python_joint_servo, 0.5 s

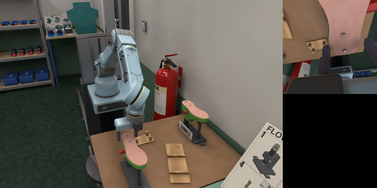R joints -6 49 -15 71 -13 82 -32, 663 -18 160, -14 -1 -99, -1 -100 1, 60. Torso joints 583. Camera 1311 -232 698, -83 31 -46, 36 93 -1
arm.servo_j([-0.107, 0.859, -0.255, 1.234, -0.227, 1.439, -0.559])
arm.gripper.move(0.060)
torso.move(0.583)

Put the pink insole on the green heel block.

arm.servo_j([-0.108, 0.852, -0.256, 1.209, -0.244, 1.478, -0.568])
arm.gripper.move(0.063)
